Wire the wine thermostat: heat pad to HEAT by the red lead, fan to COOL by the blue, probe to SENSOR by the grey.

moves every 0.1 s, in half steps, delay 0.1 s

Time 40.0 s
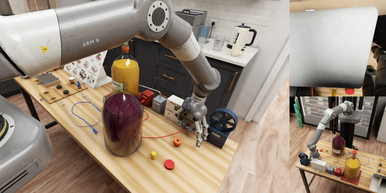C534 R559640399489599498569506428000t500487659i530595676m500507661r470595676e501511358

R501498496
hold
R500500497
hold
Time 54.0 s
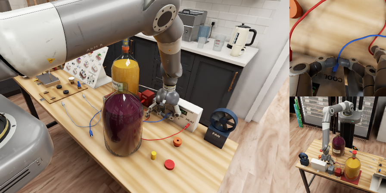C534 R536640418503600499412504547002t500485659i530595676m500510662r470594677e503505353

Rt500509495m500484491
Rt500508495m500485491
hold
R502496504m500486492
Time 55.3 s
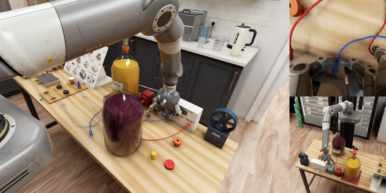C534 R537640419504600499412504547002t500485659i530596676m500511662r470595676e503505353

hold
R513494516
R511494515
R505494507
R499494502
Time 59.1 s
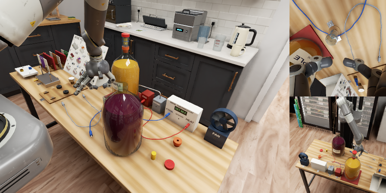C534 R443616445498599515407503464024t500475658i530624657m500523660r470625657e471477368

R409538557505464507500e493568549
R414542561504464508500
R420548563501464508500
R425552563501466508500
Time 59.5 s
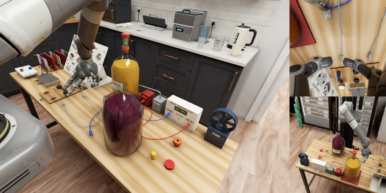C534 R423625458488598515421500439024t500475658i530624657m500523660r470625657e468492379

R437554554502472507500
R452554543503478505500
R472548528502486504500
R487536515502494501500
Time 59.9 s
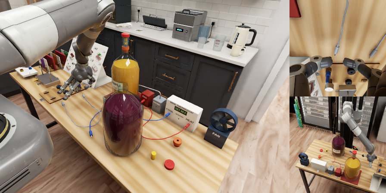C534 R410637469481598511435496424024t500475658i530624657m500523660r470625657e463511389

R496518505
R500506500502500501500
hold
hold
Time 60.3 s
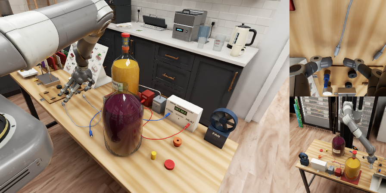C534 R409641470480597512436496423024t500475658i530624657m500523660r470625657e461517391

R505506491502498501500
R511514483503494500500
R515526481
R513534485500496500500
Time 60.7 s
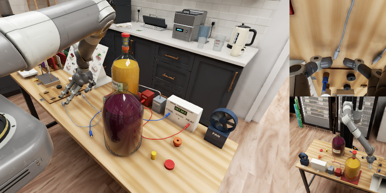C534 R410643468480597512438497422024t500475658i530624657m500523660r470625657e463517390

R506532489500496500500
R503522497
R501512498
hold
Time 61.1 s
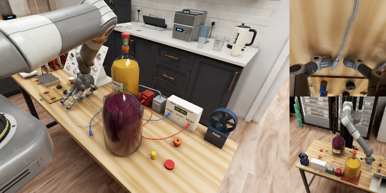C534 R412649466480597512439497420024t500475658i530624657m500523660r470625657e464520390

R500500500
hold
Rt500504500m500496500
Rt500505500m500495500
R498500499m500495500
Rt500503500m500495500
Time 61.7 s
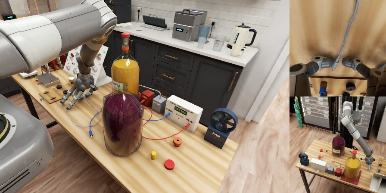C534 R412650466480597512439497421017t500479657i530624657m500519660r470625657e464521390

Rt500503500m500495500
R500500500m500495500
Rt500503500m500495500
Rt500504500m500495500
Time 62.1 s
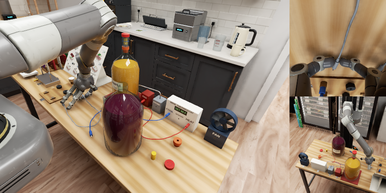C534 R411650466480597512439497420008t500482658i530624657m500514660r470625657e464520390

Rt500499500m500498500
Rt500501499i500499501m500497498r500499501
Rt500503498i500494505m500494496r500495504
Rt500503498i500493506m500495497r500491508
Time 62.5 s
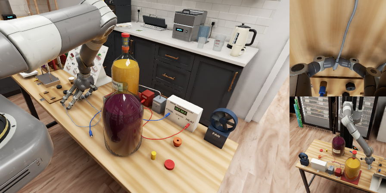C534 R411650466480597512439497420006t500482658i530624657m500511660r470625657e464520390

Rt500502499i500493506m500497499
Ri500492506m500497498r500492506
Rt500503498i500492506m500496497r500492506
Ri500492506m500495497r500492506
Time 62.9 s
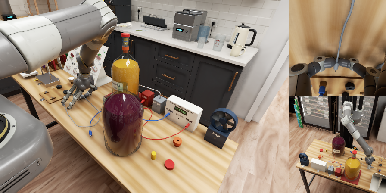C534 R411649465479597511440496420005t500483657i530619662m500511659r470617663e464521390

Rt500504498i500492506m500494497r500492506
Rm500493496r500492506
Ri500492506r500492505
Rt500506497m500491496r500494504
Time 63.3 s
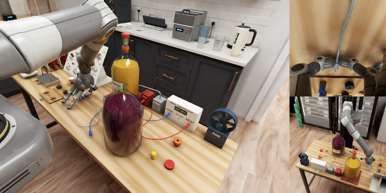C534 R411649465478597510440495420004t500483657i530616664m500511659r470614666e464521390

Ri500492505
Ri500492505r500492505
hold
hold
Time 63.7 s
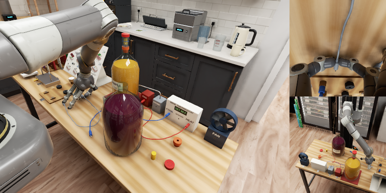C534 R411649465478597510440495420004t500483657i530614665m500511660r470611668e464521390

Ri500492505r500493504
R503500503
R503494503i500492505r500493504
R502488501i500492505r500493504
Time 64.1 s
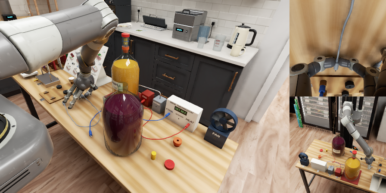C534 R411648465478597510440495420004t500483657i530611667m500511660r470606671e465521390

R502482501i500492505r500494503
R502474501t500505498i500492505m500492496
R500470500t500503499i500492504m500495498r500496501
R500468500m500496498r500498500
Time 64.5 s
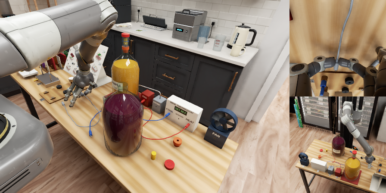C534 R411644466480597512439497420004t500483658i530602673m500511660r470599675e464517390

R500470500i500498501r500502499
R500474500i500502499r500504498
R500480500i500503499r500504498
R500488500
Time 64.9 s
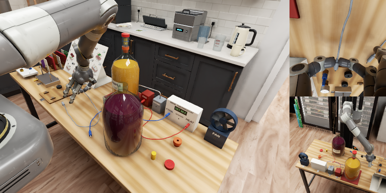C534 R411638466480597512439497420004t500483658i530600674m500511660r470600674e465512388

hold
Ri500501499r500501499
hold
hold
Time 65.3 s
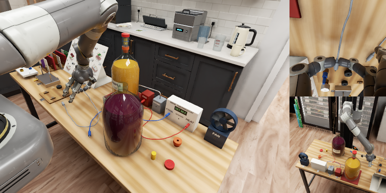C534 R411637466480597512439497420004t500483658i530601673m500511660r470601673e465511388

hold
hold
R496480502
R489456501500502500500i500498501m500495497r500498502e504478493
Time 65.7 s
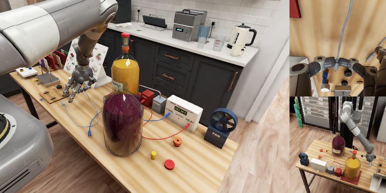C534 R411636466480597512439497421004t500483658i530602672m500511660r470602672e465511388

R479432503500504500500t500504498i500496502m500494497r500497502e498462490
R473418504500508500500i500495503m500495497r500495503
R469404506500510500500i500496502m500494497
R466396503500510500500i500497502r500497502
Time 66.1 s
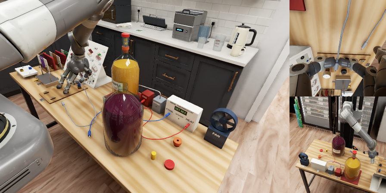C534 R406621467480597513436497423004t500483658i530598675m500511660r470598674e464503386

R469390503500512500500t500505497i500498501m500493496r500497501
R473392501498514499500i500498501m500492495
R484392497498516499500t500506497m500491495
R496394492498520499500t500507496m500489494
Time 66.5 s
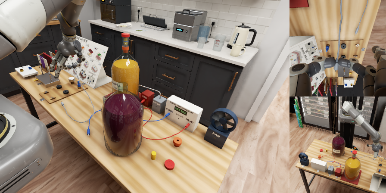C534 R400596467482597516428498430004t500483658i530596676m500511660r470595676e459487381

R518406484500522497500t500508496m500488493
R539420478501522498500i500499500e514444452
R565438468500524500500m500487493
R587454460498526499500t500507497m500490495
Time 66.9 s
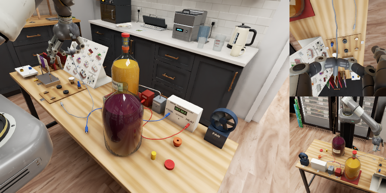C534 R406577463486597519417500444000t500485657i530595676m500507658r470595676e458473372

R595470457498524499500
R599480455498524499500
R602486454498522499500t500508496m500489494
R601488453498522499500
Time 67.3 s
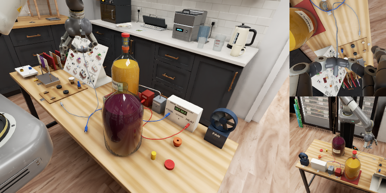C534 R427570454491597521408500460000t500486657i530594676m500507659r470595676e465462357

R599488452498522499500
R599486452497522497500
R600486450497522497500
R599490449500522497500e513482443
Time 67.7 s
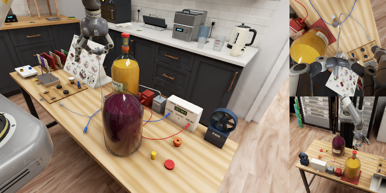C534 R450567443496597522403501476000t500486658i530594676m500507660r470595676e469456343

R597494448500522497500
R598496446498522499500
R597502448498524499500
R597512448497524497500
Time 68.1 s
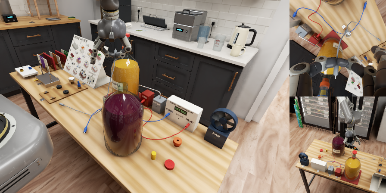C534 R472566431500597522400502494000t500486658i530594676m500507660r470595676e471452330

R594524448497524497500
R590536450498524499500
R586548452500524497500
R582556454500524497500
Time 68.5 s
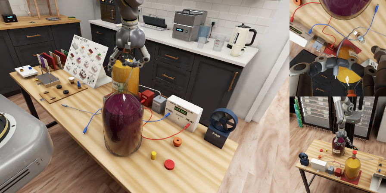C534 R492572420505598521401503512000t500486658i530594676m500507660r470595676e474451324

R578564458498522499500
R574572460497522497500
R569578463498522496500
R565582468500520497500
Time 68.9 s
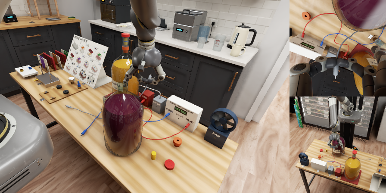C534 R510588411510598518404504529000t500486658i530594676m500507660r470595676e481456325

R561584470500518497500
R560588471500518497500
R556592476500518497500e541552529
R553594479500518497500
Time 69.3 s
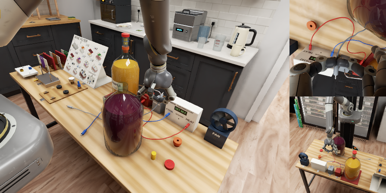C534 R524607404513598516410505543000t500486658i530594676m500507660r470595676e489465330

R552596483498516499500
R550594489498514499500
R547588497500512497500
R543578504500510497500
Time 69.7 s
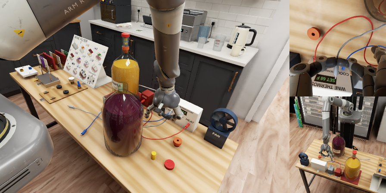C534 R535628400515598513416506554000t500486658i530594676m500507660r470595676e499480337

R534556512501508498500
R526536516
R514516511
hold
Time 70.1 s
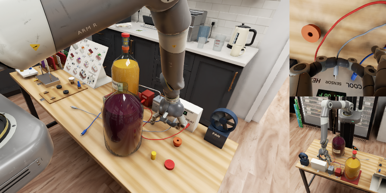C534 R542640402516598512418506557000t500486658i530594676m500507660r470595676e504492342

hold
hold
R503504503491504505500
R505508504480506515500
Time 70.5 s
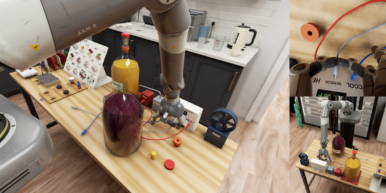C534 R542640403516598511418506557000t500486658i530594676m500507660r470595676e504492342

R505510507476506519500
R505510504479506516500
R500504503487504510500
hold
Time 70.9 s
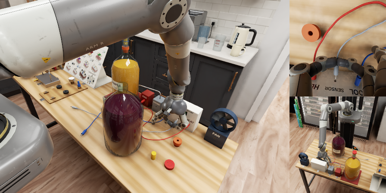C534 R543642403504600495420506560000t500487657i530595676m500507660r470595676e506502345

hold
hold
R506498505
R511494509
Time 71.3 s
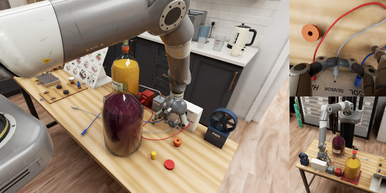C534 R543642403503600494420506560000t500487657i530595676m500507660r470595676e506503346

R509496508
R506502505
R503504505
R503504505
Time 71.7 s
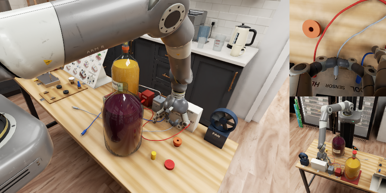C534 R545642405503600494420506560000t500487657i530595676m500507660r470595676e507505346

hold
R503502503
R503502503
R503500503
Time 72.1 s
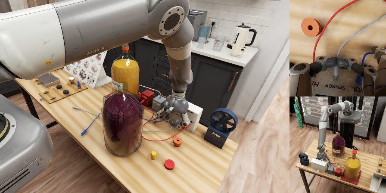C534 R545642406503600494420506560000t500487657i530595676m500507660r470595676e507506347

hold
hold
R502496504504500498500
R500494503507500495500
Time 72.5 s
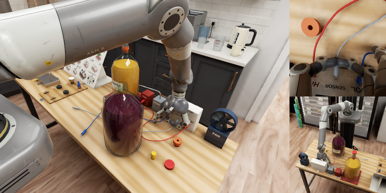C534 R545642406503600495420506560000t500487657i530595676m500507660r470595676e507506347

R500490503507500495500
R500490503508500496500
R500492503508498496500
R503492503505500497500
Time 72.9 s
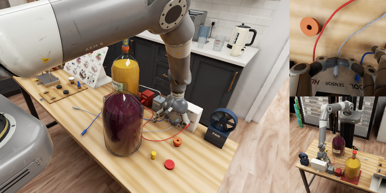C534 R545641406506600500421505561000t500487657i530595676m500507660r470595676e507502345

R503492505503500497500
R506494508
R508496509t500508496m500488493
R510496510
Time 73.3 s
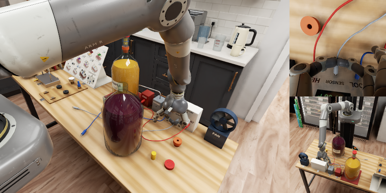C534 R546640406508600501420505560000t500487658i530595676m500507660r470595676e506501344

hold
R506496508
hold
hold
R504494508
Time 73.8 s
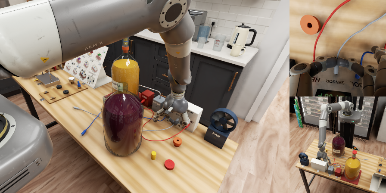C534 R546641406508600501421505561000t500487658i530595676m500508660r470595676e506502345

R501494508503502500500
R502494507
R503494505501500498500
hold
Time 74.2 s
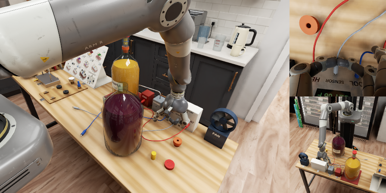C534 R545640407507600502421505561000t500487658i530595676m500508660r470595676e506501344

hold
hold
R503496503m500487492
R502496501t500503497i500508497m500494495r500508497
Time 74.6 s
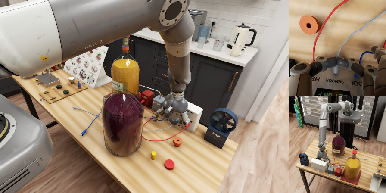C534 R545640407508600502421505561000t500487658i530595676m500508660r470595676e506501345

Rt500493500i500520489m500507498r500520489
Rt500487501i500522487m500516500r500526483
R499496502t500486502i500516489m500517501r500521485
R496492499t500491500i500513490
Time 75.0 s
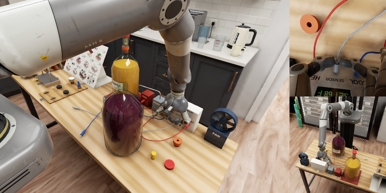C534 R546639407508600502421505561014t500480659i530615665m500517659r470616664e506500344

R493480499i500508493m500505500
R486466499500504500500m500501500
R470444502500512500500
R452428508500518500500
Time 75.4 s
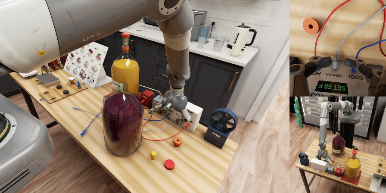C534 R543634407508600502423505563028t500473658i530624657m500525660r470624657e505496344

R436418512500524500500e457426499
R422416516499532502500e449426502
R414416520499536502500
R410420522499538502500
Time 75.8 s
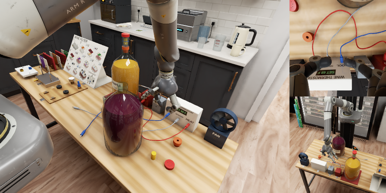C534 R528616410509600501437505578028t500473658i530625657m500525660r470624657e495480344

R408424520499540502500
R407428519499542502500
R401434520499544502500
R397440519500548503500
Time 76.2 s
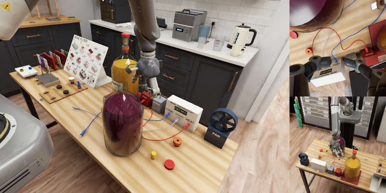C534 R508599414509600499465505593028t500473658i530625657m500525660r470624657e480465345

R392452512500552503500
R388466504502554501500
R384492496503556500500
R388516485503558500500e451482512
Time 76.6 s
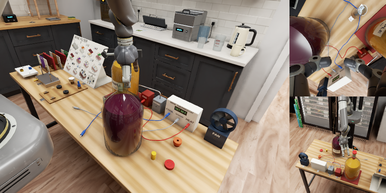C534 R483590416508600497505503600028t500473658i530625657m500525660r470624657e464455346

R395540476503556500500
R403556470503556500500
R408570464503554500500
R415576461503552497500
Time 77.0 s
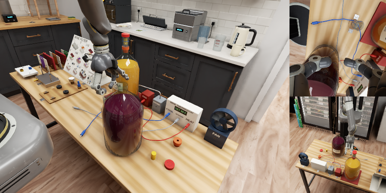C534 R460600410508600496547500588028t500473658i530625657m500525660r470624657e453453351

R424582461503550497500
R426586460503550497500
R432590460501548496500
R438590462499544494500
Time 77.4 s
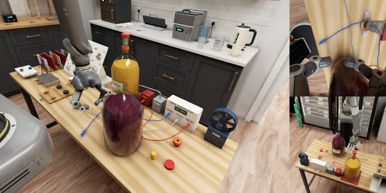C534 R444619401508599494577498564028t500473658i530625657m500525660r470624657e442458363

R447586467498538496500
R461576475498530496500
R477560484500518497500
R488542490500508500500
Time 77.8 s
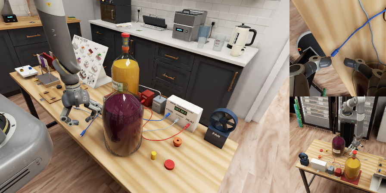C534 R433637395510599489591496541028t500473658i530625657m500525660r470624657e428471378

R495522496
R500506500500500500500
hold
hold
